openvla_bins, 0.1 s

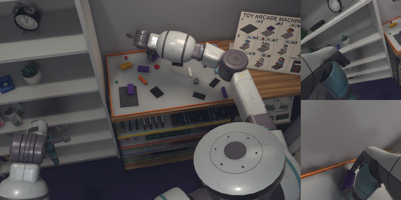R 29 -263 1543, 2 53 85, 67 -63 38, 35, tips 21 20 153, 22 97 155, 8 54 82. L -369 162 983, 0 55 83, 47 73 -49, 119, tips 21 14 152, 30 -130 154, 6 -130 154. Camera 1183, 0 -55 -83

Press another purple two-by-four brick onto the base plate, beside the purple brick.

121 134 119 128 123 120 44 128 128 128 128 128 128 128 129 127 128 128 128 128 128 128 255 128 128 128 128 128 128 128 128 128
